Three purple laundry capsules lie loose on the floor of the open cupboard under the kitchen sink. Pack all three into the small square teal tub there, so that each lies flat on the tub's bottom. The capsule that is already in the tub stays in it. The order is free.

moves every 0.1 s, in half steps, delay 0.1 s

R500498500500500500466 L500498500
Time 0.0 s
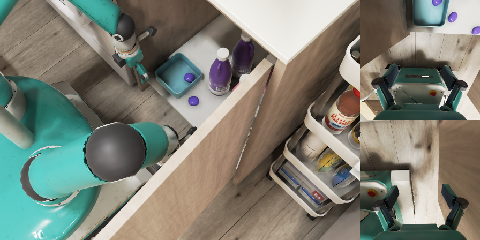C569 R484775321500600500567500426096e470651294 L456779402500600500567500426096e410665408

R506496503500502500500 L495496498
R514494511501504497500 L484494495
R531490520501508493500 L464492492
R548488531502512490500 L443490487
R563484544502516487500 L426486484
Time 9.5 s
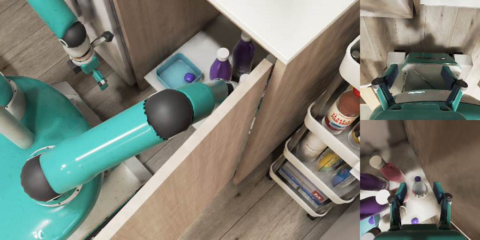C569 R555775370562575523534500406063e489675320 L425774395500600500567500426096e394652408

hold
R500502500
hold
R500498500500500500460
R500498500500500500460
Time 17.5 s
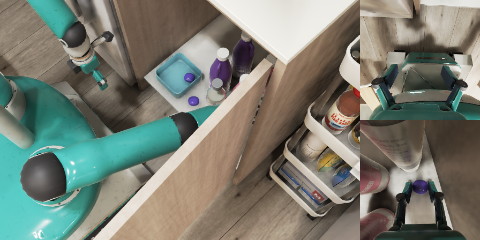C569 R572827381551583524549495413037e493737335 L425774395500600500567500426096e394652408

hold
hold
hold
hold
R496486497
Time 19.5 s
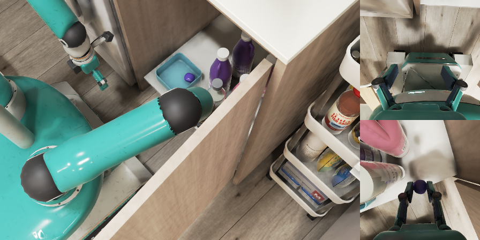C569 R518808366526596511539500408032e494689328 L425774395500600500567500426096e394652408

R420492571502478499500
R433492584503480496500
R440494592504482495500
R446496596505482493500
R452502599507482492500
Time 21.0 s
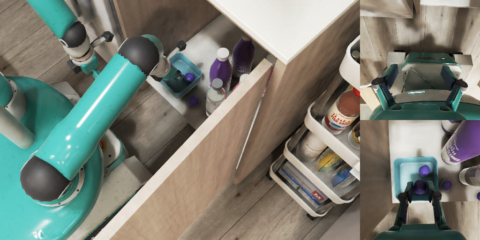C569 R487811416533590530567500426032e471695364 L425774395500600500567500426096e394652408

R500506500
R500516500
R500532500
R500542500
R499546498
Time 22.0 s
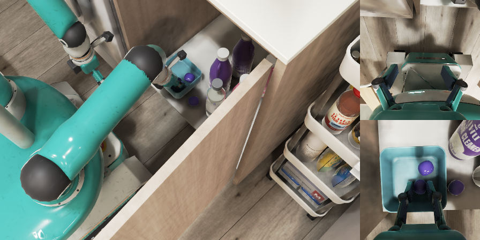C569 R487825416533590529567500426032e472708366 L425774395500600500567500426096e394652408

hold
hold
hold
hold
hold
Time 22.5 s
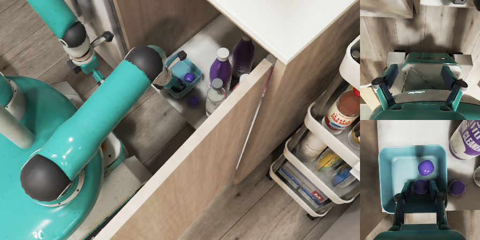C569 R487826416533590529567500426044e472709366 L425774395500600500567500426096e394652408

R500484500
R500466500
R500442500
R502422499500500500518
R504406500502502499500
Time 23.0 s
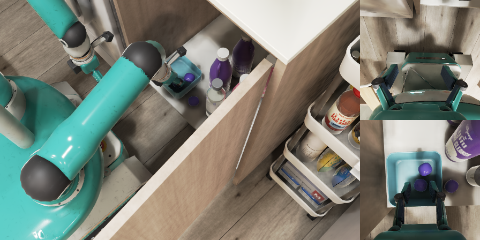C569 R487817416533590530567500426044e472703365 L425774395500600500567500426096e394652408

R508400498503504496500
R512396496502506495500
R515392494503508494500
R518390495504510495500
R523392493504510495500
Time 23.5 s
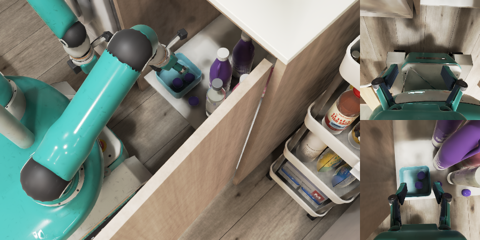C569 R490789415538587531563500423062e469680358 L425774395500600500567500426096e394652408

R537398490505510493500
R553410486505512493500
R574432477503514494500
R592452473503512494500
R602466472503512494500
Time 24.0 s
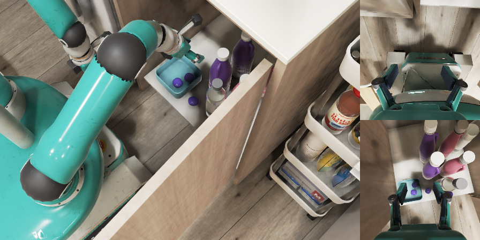C569 R505766410546584530554500416062e468665346 L425774395500600500567500426096e394652408

R604474471503512492500
R604480471503512492500
R604486471503512494500
R606492474503510494500
R605498477503508494500
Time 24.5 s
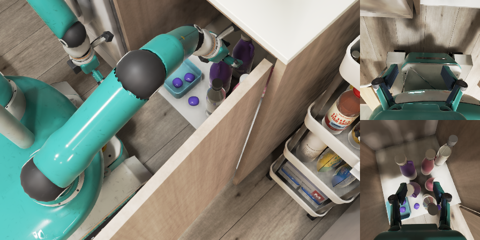C569 R534761403554580527545500411062e477668338 L425774395500600500567500426096e394652408

R606504479503508494500
R607508481502508495500
R605512481502508495500
R605512481503508494500
R600510484503506494500
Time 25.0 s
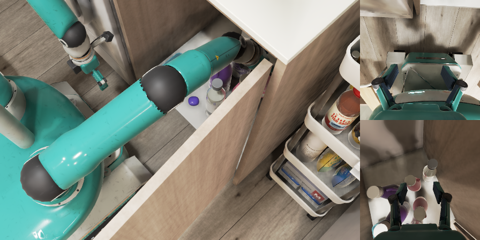C569 R563764397559577524538500407062e486681336 L425774395500600500567500426096e394652408

R589510485502506495500
R564506489502504495500
R540504495
R520498499
hold
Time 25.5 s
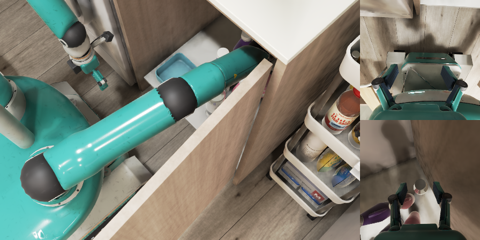C569 R581766394562575523535500406062e492697338 L425774395500600500567500426096e394652408

R500496500
hold
R501498502
R504508503
R508522503
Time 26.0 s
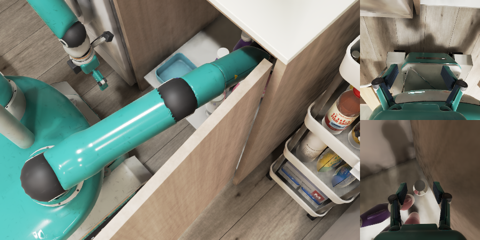C569 R582766394563574523535500406062e492698338 L425774395500600500567500426096e394652408

R513536502
R513542504
R510538506
R506526503
R503512501
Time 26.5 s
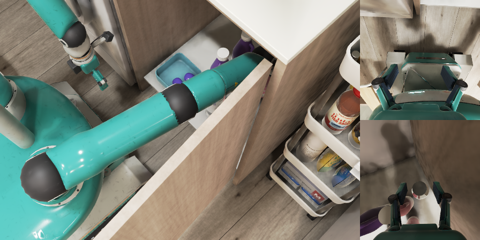C569 R584777395562575523535500406062e493710341 L425774395500600500567500426096e394652408

hold
hold
R500496500500502500460
R500496500500502500460
R500496500500500500460
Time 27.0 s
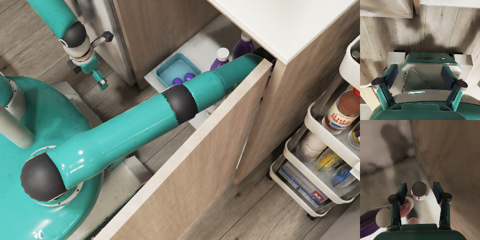C569 R585778395563574523534500406060e492713342 L425774395500600500567500426096e394652408

R500496500500500500460
R500496500500500500469
R499498498
hold
hold
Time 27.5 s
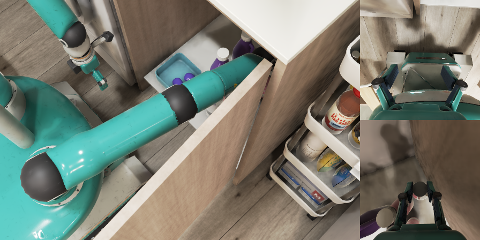C569 R585778395563574523534500406032e492713342 L425774395500600500567500426096e394652408

hold
hold
hold
R499500498
hold
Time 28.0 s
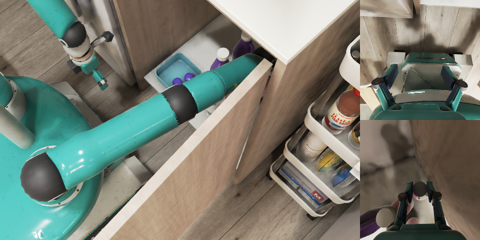C569 R585778395563574523534500406032e492713342 L425774395500600500567500426096e394652408

hold
R498490496
R495478496
R486468487
R472462476
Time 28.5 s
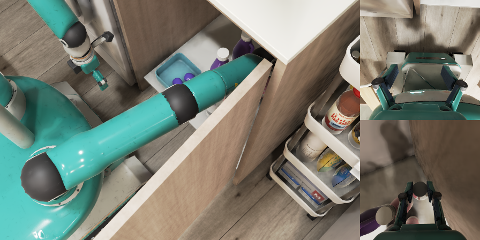C569 R584776394562575523534500406032e493710341 L425774395500600500567500426096e394652408

R452472460
R438484449500500500500
R430490444
R430494444
R432494443
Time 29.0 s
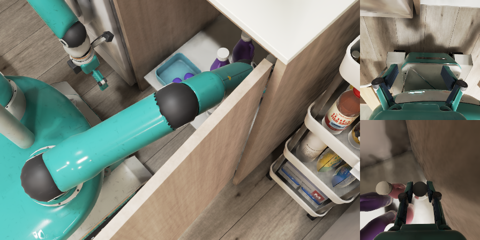C569 R569772382563574523534500406032e492687330 L425774395500600500567500426096e394652408

R437496445
R448504457
R464512469
R482518482
R495516491
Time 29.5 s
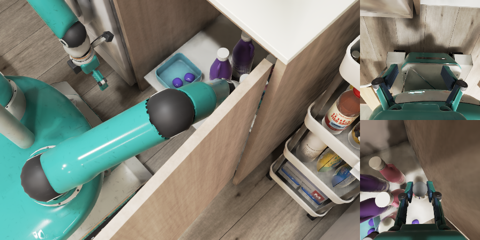C569 R555775371563574523534500406032e490676321 L425774395500600500567500426096e394652408

R499512498
R502504499500500500526
hold
hold
hold
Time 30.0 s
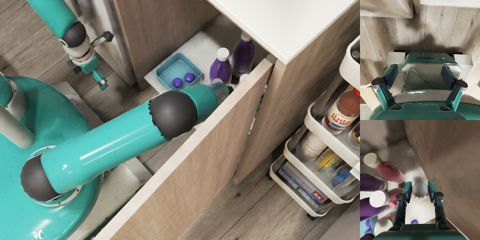C569 R555778370562575523534500406044e491678321 L425774395500600500567500426096e394652408

hold
hold
hold
hold
R497486499
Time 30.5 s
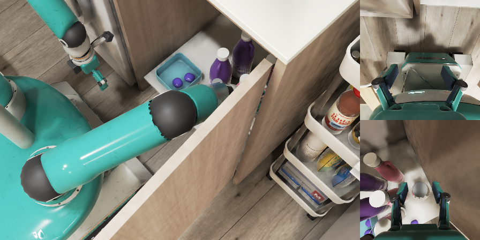C569 R555778370563575523534500406058e491678321 L425774395500600500567500426096e394652408

R495472498
R493452499
R489438501500500500504
R475444508498502505500
R459462517497504511500
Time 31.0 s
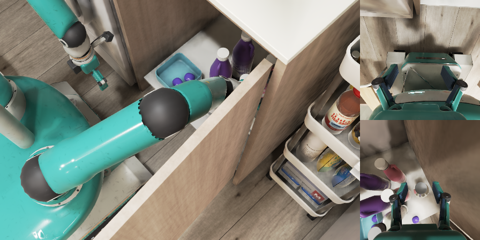C569 R553768370562575523534500406061e487672320 L425774395500600500567500426096e394652408

R439482530494504519500
R423492538492506524500
R414496542491506527500
R410496544492508529500
R416498542493508526500
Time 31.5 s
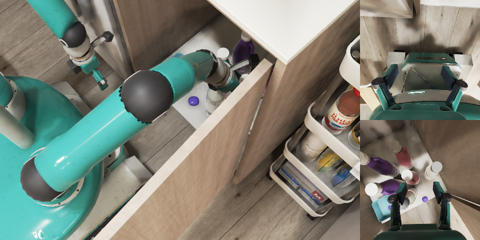C569 R534764379547587515529501404062e480664325 L425774395500600500567500426096e394652408

R426498536493506522500
R448498525493504517500
R467498515497502511500
R486498507498502505500
hold
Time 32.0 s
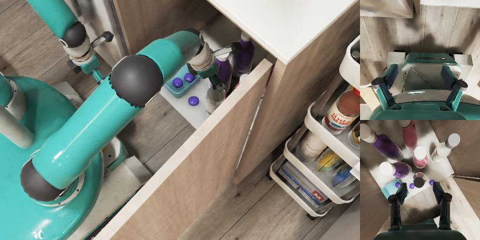C569 R519764387534594509525500403062e475663332 L425774395500600500567500426096e394652408

hold
hold
hold
R500506500
R502516499
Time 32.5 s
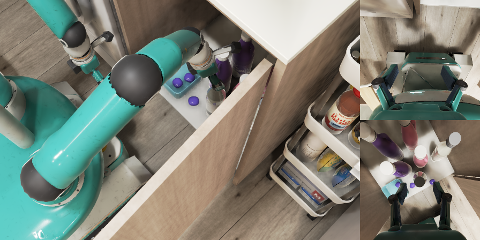C569 R519764387533594508524500403062e475663332 L425774395500600500567500426096e394652408

R502530499
R503540501
R503542501
R503536501
R503526501
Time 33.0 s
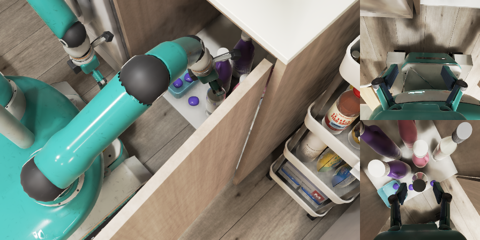C569 R520774387533594508524500403062e478668335 L425774395500600500567500426096e394652408

R502518499
R500506500
hold
hold
R500498500500500500460
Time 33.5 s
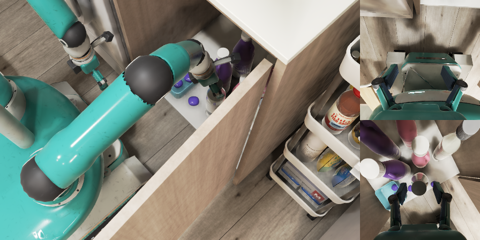C569 R520778387533594508524500403062e480671337 L425774395500600500567500426096e394652408

R500498500500500500460
R500496500500500500460
R500496500500500500460
R500496500500500500467
hold
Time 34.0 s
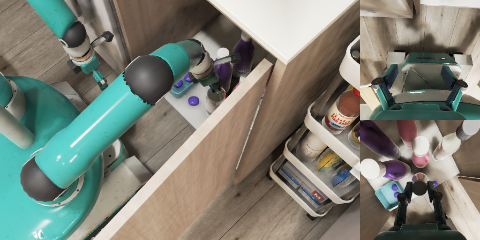C569 R520778387533594508524500403033e480671337 L425774395500600500567500426096e394652408

hold
hold
hold
hold
R501488497
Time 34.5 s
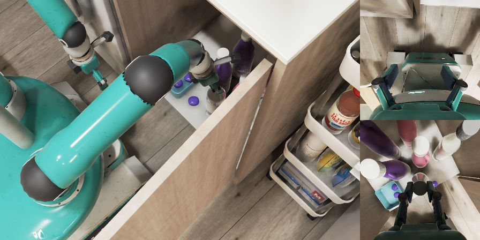C569 R520778387533594508524500403032e480671337 L425774395500600500567500426096e394652408

R502478495
R511468486
R518466470
R528474449
R534486435
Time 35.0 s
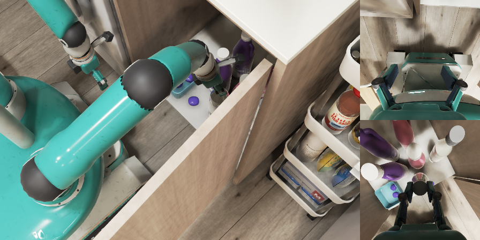C569 R523773382533594508524500403032e480668333 L425774395500600500567500426096e394652408

R542494429
R544494428
R545492430
R542494433
R534504449
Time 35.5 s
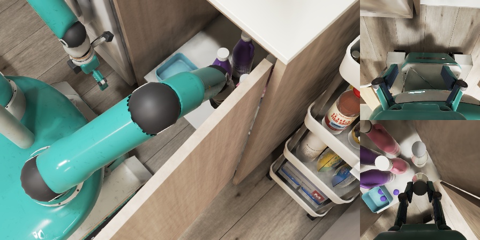C569 R535772363533594508524500403032e483666320 L425774395500600500567500426096e394652408

R522512464
R510516481
R503516494
R499510498
R500504500502500499526
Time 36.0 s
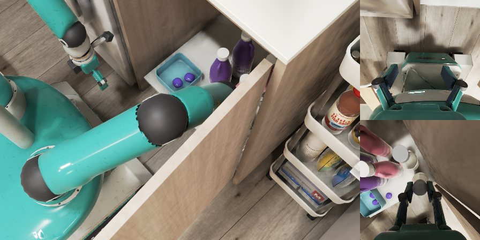C569 R539778356533594508524500403032e487669315 L425774395500600500567500426096e394652408

R500500500
hold
hold
hold
hold
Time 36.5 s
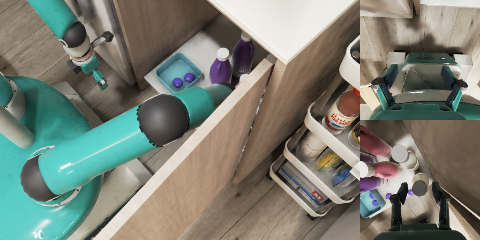C569 R539778356533594509524501403058e487670315 L425774395500600500567500426096e394652408

hold
hold
R487494498
R474494493
R457492491498498501500
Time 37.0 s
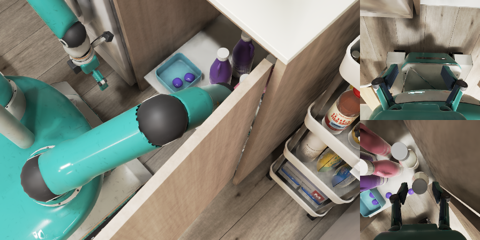C569 R537778356533594509524501403058e487669315 L425774395500600500567500426096e394652408

R444498488498496501500
R445518495496490505500
R452542503493482508500
R459560512493476513500
R465570520491472514500
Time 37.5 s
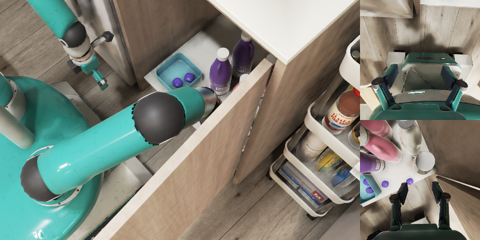C569 R524784355528596508534498406058e485667315 L425774395500600500567500426096e394652408

R473576525491470514500
R474576529494470514500
R478576532496470513500
R483574532496470513500
R488572524497478511500
